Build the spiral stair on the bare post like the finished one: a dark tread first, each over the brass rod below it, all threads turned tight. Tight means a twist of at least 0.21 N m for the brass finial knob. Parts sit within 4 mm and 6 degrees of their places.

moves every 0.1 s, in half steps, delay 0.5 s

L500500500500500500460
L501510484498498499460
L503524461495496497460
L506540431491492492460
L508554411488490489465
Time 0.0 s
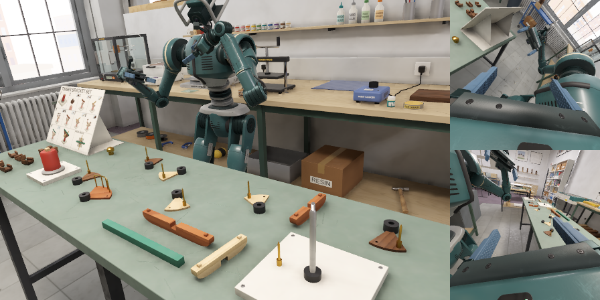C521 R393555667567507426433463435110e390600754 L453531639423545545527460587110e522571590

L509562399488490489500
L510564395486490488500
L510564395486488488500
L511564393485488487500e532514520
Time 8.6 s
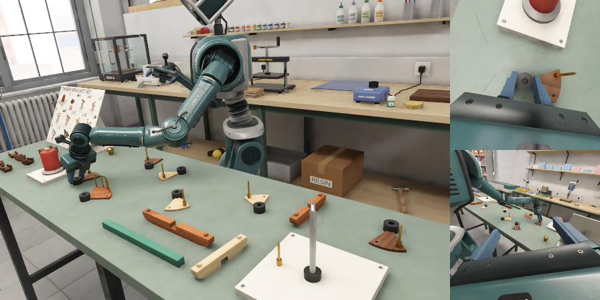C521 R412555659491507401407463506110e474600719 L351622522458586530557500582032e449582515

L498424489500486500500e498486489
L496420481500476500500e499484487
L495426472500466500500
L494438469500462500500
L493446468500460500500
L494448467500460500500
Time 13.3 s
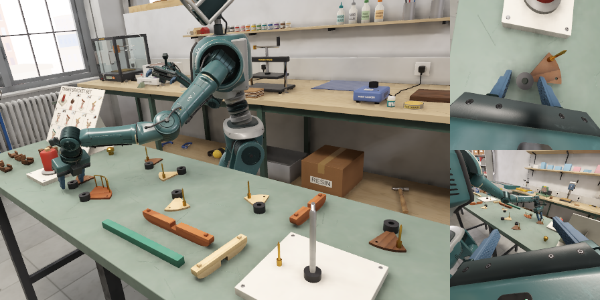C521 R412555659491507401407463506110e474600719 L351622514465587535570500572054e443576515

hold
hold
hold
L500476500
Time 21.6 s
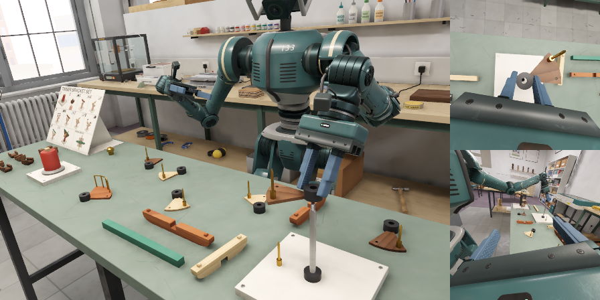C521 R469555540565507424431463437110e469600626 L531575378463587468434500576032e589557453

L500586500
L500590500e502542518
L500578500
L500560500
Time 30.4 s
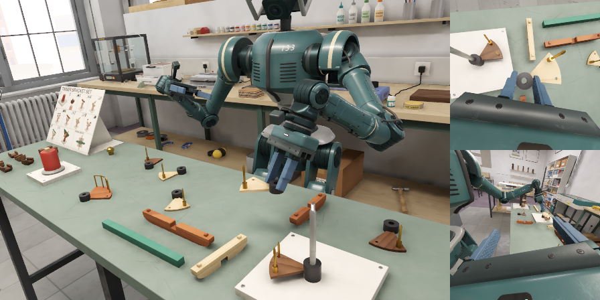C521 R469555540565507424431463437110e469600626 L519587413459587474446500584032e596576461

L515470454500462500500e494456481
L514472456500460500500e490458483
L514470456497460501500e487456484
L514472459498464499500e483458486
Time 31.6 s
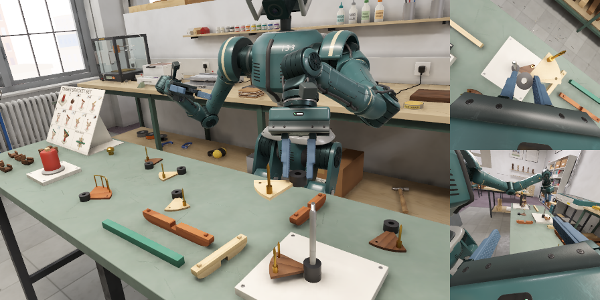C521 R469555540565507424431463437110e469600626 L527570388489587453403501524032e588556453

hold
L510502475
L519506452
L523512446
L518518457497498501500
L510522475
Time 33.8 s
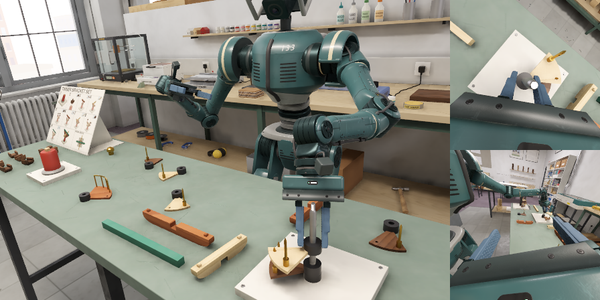C521 R469555540565507424431463437110e469600626 L532604377490587452403501522032e590566456

L499498502
hold
hold
hold
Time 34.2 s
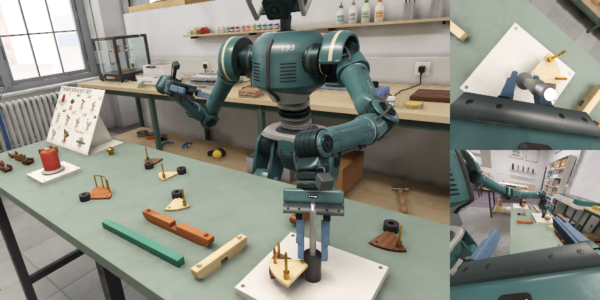C521 R469555540565507424431463437110e469600626 L532609377490587452403501523033e590567457

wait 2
L504476512500500500504
L506450526
L509422543500502500500
L506414558500506500500e536492498
L489428575500516500500
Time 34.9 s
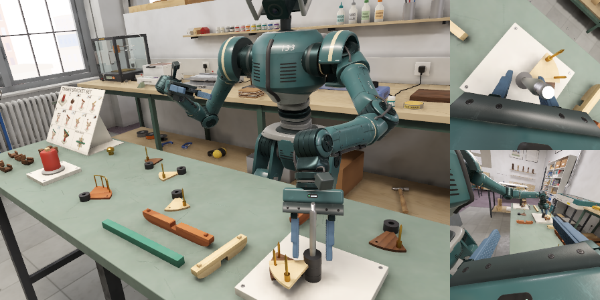C521 R469555540565507424431463437110e469600626 L532608377489587452403501523050e590567457

L467458589500528500500
L450486592500536500500
L446504589500540500500
L442514587500542500500
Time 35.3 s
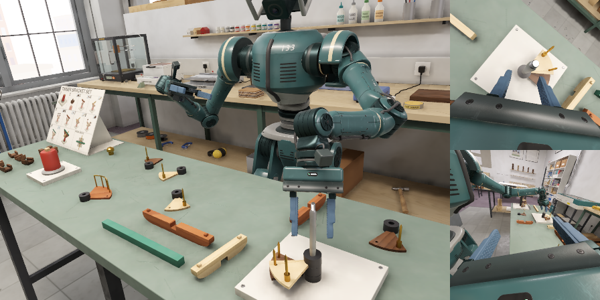C521 R469555540565507424431463437110e469600626 L533592387488587452403500525054e597565456

L442514587502542501500
L442512587502542501500
L444512588500542500500
L445514586500540500500
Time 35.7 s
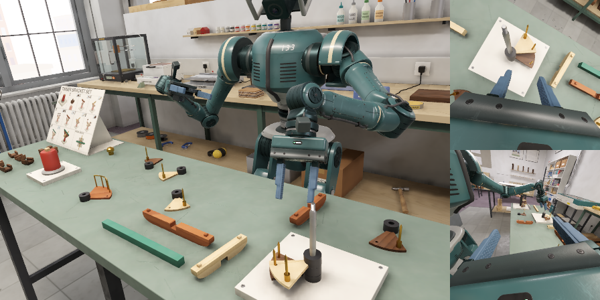C521 R469555540565507424431463437110e469600626 L523590406476587456413501549054e601567457

L445512586502540501500
L447512587502540501500
L446512589500542500500
L446512589499542502500
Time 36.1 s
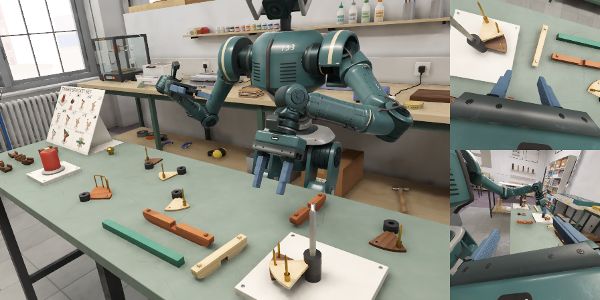C521 R469555540565507424431463437110e469600626 L511593424464587465431501573054e599570459

L447512587499540502500
L449512587502540501500
L447510587502540501500
L447512587500540500500
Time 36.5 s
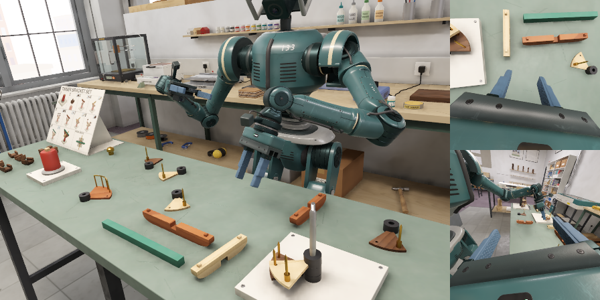C521 R469555540565507424431463437110e469600626 L501595439457587476452501588054e594573460

L447512587500542500500
L449510587501542503500
L449510587501540503500e447514520
L451512588500540500500
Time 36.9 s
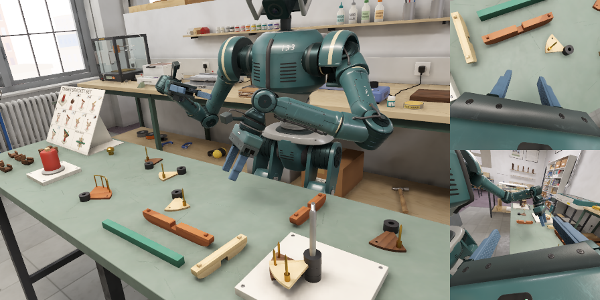C521 R469555540565507424431463437110e469600626 L489597457451586489479500598054e587576461

L451512585500538500500
L460508567500532500500
L474506548502522501500
L487502525502512501500
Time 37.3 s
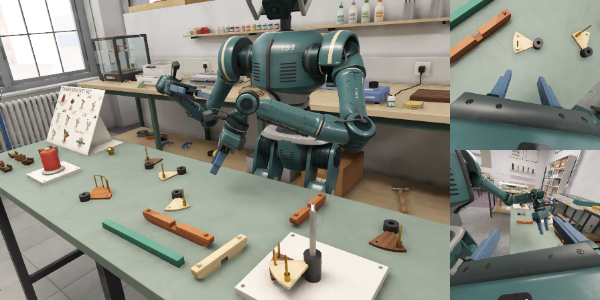C521 R469555540565507424431463437110e469600626 L477600478449586506512500599054e576578464

hold
hold
hold
B500498498
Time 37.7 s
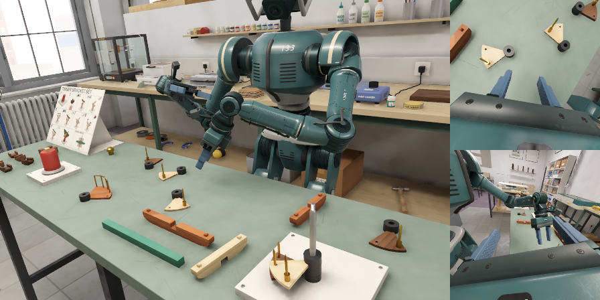C521 R469555540565507424431463437110e469600626 L470602490452586516531500595054e566578468

B501493493
B502487486
B503480478
B504474471
B505469466
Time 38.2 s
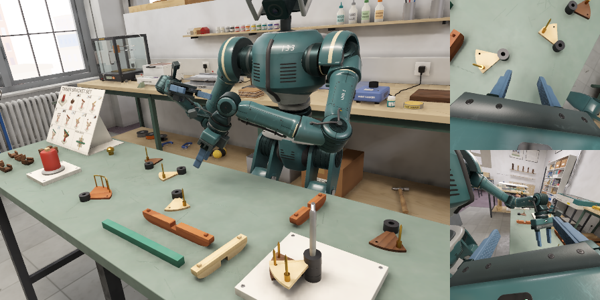C521 R469555540565507424431463437110e469600627 L470602491452586517533500594054e566578468

B505466463
B505464461
B504464461
L500500500 B504465462
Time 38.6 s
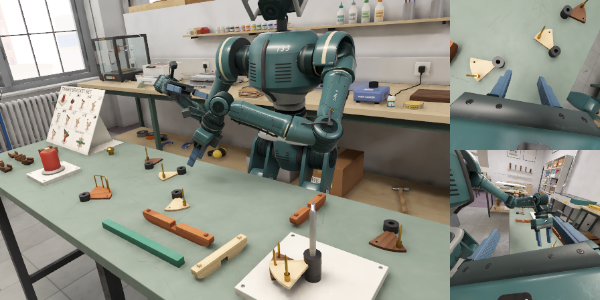C521 R461555549561507421428463442110e465600635 L458602500453586520538500592054e553578472

B504469466
B504473471
B503479477
B502486484
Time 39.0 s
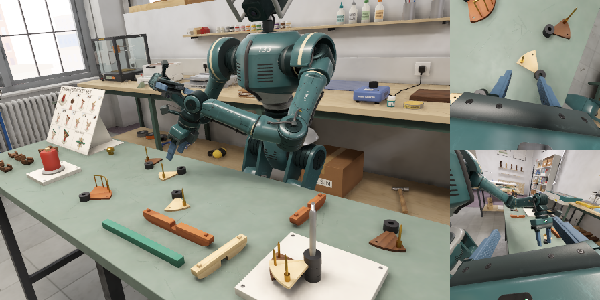C521 R448555565553507415422463449110e460600653 L441602516455586524547500588054e529578481

B501493492
hold
hold
hold
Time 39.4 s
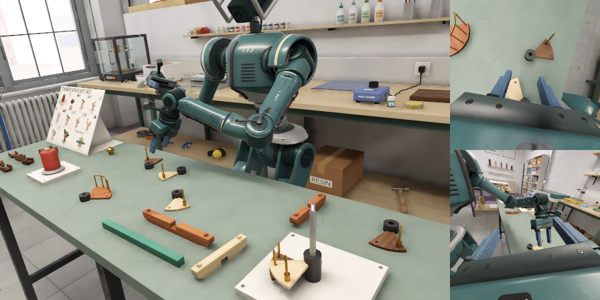C521 R436555583544507411418463456110e458600667 L425602535458586528555500583054e512578490

hold
hold
hold
hold
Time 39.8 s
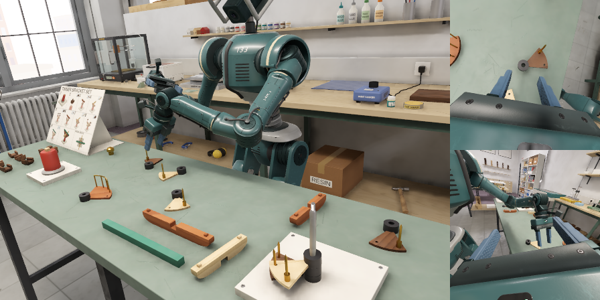C521 R434555587543507410417463458110e458600670 L422602539458586529557500582054e509578491

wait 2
L497504501
L489520505
L480540511
L470560518500498500500
L465568522
L469564520
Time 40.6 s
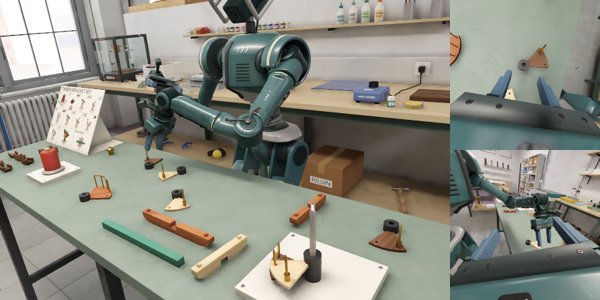C521 R435555586543507410417463458110e458600670 L422602539458586529557500582054e509578491

L475550514
L480536511
L486526510
L493516507
